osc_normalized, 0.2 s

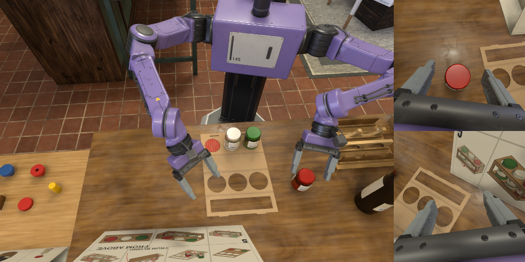R 691 -94 131, 39 53 -75, 81 -59 1, 85. L 582 215 102, 65 -4 -76, -5 -100 1, 86. Base. Camera 947 -49 793, -54 -12 -83, -20 98 -2

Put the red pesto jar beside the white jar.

[0.000, 0.000, 0.000, 0.000, 0.000, 0.000, -0.80, 0.013, 0.000, -0.063, 0.000, 0.000, 0.000, -0.83, 0.000, 0.000, 0.000]
